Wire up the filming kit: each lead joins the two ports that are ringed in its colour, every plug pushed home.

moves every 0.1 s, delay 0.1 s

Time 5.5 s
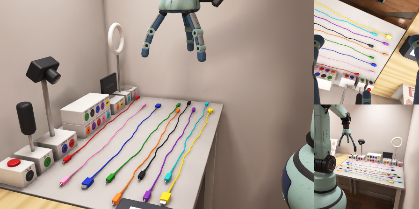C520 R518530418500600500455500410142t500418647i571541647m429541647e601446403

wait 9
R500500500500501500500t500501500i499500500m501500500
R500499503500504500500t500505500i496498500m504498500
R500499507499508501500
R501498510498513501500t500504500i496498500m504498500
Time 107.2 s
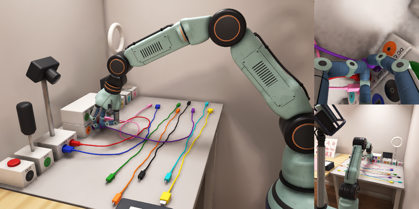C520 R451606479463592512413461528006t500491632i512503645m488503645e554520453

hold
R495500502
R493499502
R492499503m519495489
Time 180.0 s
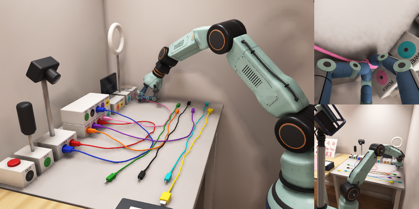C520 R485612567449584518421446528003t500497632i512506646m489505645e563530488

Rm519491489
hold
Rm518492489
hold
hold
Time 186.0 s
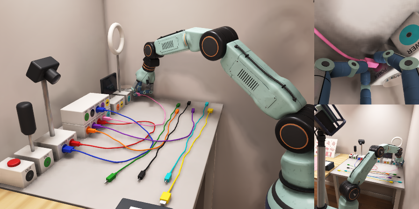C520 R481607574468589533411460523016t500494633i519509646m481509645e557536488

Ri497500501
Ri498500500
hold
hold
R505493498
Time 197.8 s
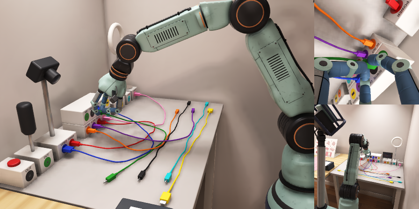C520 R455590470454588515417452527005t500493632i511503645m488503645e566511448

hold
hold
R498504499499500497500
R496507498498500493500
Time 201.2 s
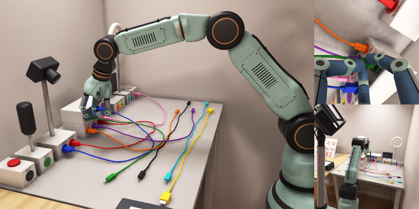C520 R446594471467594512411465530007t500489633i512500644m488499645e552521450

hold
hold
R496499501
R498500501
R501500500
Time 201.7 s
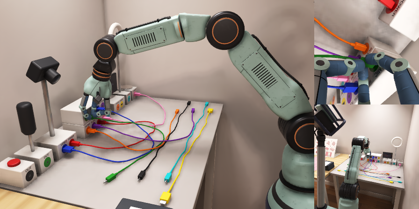C520 R446594471467594512411465530007t500489633i512500644m488499645e552521450

R502500499
R502500499
hold
Ri480495487m520495488
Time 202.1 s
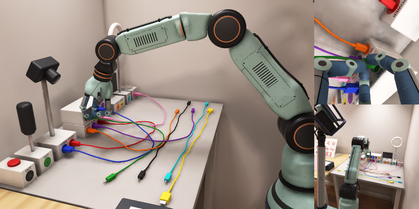C520 R447594471466593512412464530006t500491633i511502644m488501645e553520450

hold
Rt500499500i499501498m501502498
Rt500499500i510506499m490506499
Rt500500501
Rt500501500i510506498m490505498
Rt500501500i502503502m498503501
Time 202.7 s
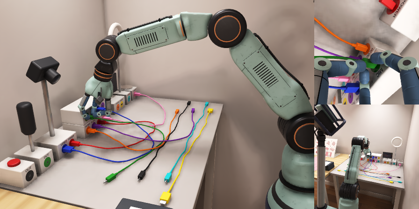C520 R447594471466593512412464530017t500491633i519506643m481506644e553520450

Ri497501503m503501503
Ri494500503m506501503
hold
Rm504500500
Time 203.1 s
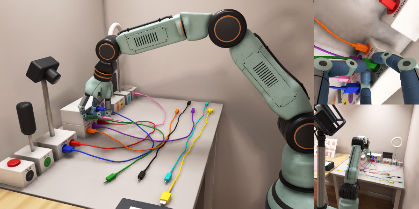C520 R447594471466593512412464530016t500491633i518509646m482509646e553520450

Ri498500501
hold
hold
R505494499
R510487497
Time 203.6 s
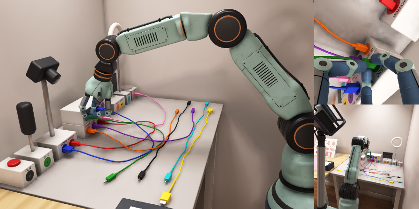C520 R447594471466593512412464530013t500491633i515509647m485509646e553520450

R513483496
R512484496
R507491498
hold
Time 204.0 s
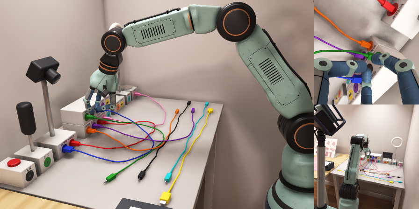C520 R452587469466593512412463530013t500491633i515508647m485509646e558516449

hold
R501499496500497500500t500488503i489494487m511494488
R504499490500493501500t500474503i488494485m512493486
R506499484500490502500i491495488
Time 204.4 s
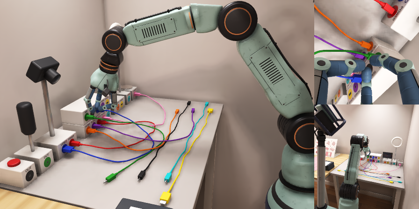C520 R453587468465593511411463527008t500485635i509505641m491505640e559515448

R508499480500488502500
R508499478500487502500
R508500478500486502500t500500498m503500498
R508500479500486501500t500504496
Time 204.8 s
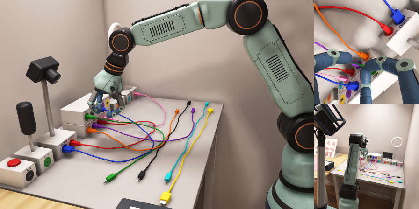C520 R456586459461592505409460511016t500466636i506502634m494502634e565512447

R509499479500486501500t500505497
R508500478500486502500t500504498
R508501479500486502500
R508503479499487502500
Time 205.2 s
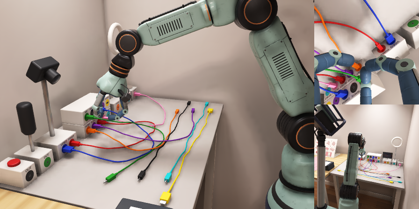C520 R459586449458591497410458491013t500471633i506502634m493502634e570509445

R508504479499487502500
R508504479499486502500t500499501
R508504479499486502500t500502500i490496492m510496492
R508503479499486502500t500501500i497500498m503500498
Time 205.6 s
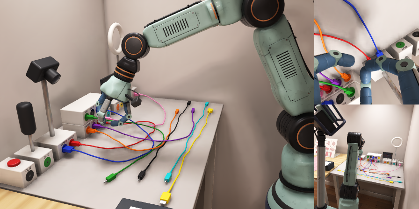C520 R463588440457589487415455474013t500471633i506502634m493502634e573507445

R508503479499486501500
R508505479499486501500
R507506479498486502500
R507507481498486502500
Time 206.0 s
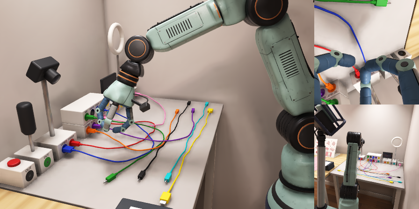C520 R466589430458588477423452457012t500472633i506502634m493502634e575506444

R507509482498487501500t500499500
R507512482499487501500i493497495m507498495
R507513482499486501500t500509496i483491484m518492484
R506513482498486501500t500518490i474487471m526487471
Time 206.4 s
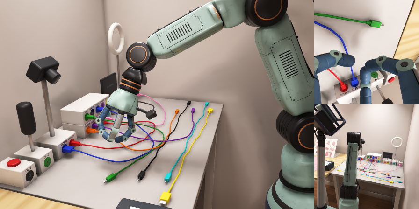C520 R470594422462587468435450443012t500471633i506502633m493501633e574506444

R506513482498486501500t500519489i472487467m528488467
R507513482498486501500t500501504i499506502m501507502
R506513483498487501500t500503505i500507503m500509503
R504510488498490501500t500503504i501507503
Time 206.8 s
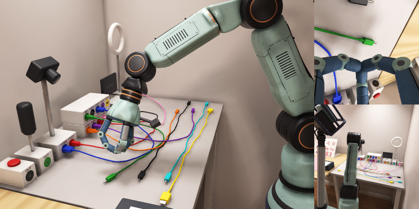C520 R473599414468585458449447432004t500483630i505497631m494496631e571508443

R503507492499493501500t500505501
R502503496t500506500m501501500
Rt500505500
R500500500t500505500
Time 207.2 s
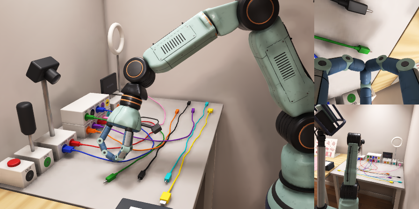C520 R474602411471584454455446429001t500489632i507502634m493502633e569509443

Rt500505500i498500499
Rt500505500i496498503m504499503
Ri503502506m497502506
Ri504502506m497502506
Ri506503506m494503506
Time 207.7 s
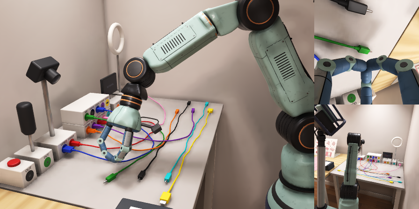C520 R474602411471584454455446429000t500492635i507504638m493503637e569509443

Ri505503506m495503506
Ri504503505m495503505
Rm497502503
Rm499501502
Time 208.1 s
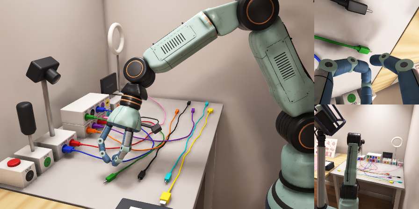C520 R474602411471584454455446429008t500495633i514507645m486507645e569509443

hold
hold
hold
hold
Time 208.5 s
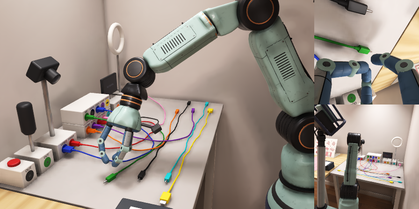C520 R474602411471584454455446429010t500495633i515508646m485508647e569509443

R501507499500501500500
R501514499500502500500
R501520498500503500500
R500522498
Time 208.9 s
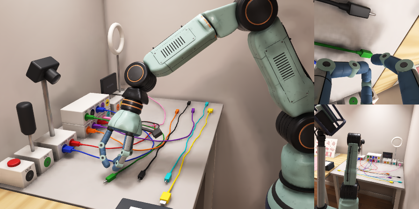C520 R474606411470584455454446430010t500495633i515508646m485508647e568509443

R499518497500501500500
R498509497
R499503498
hold
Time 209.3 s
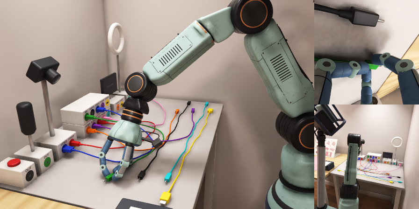C520 R474612410469584455452446431009t500496632i515508646m485508647e565511443

Rm499501500
hold
hold
hold
Ri491495499m508495500
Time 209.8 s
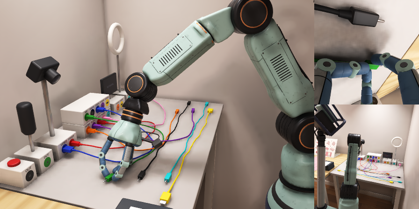C520 R474612410469584455452446431010t500496632i515508646m485509647e565511443

Ri483490492m517490492
Ri482489490m519488489
Ri482490488m518489487
Ri483492489m518491488
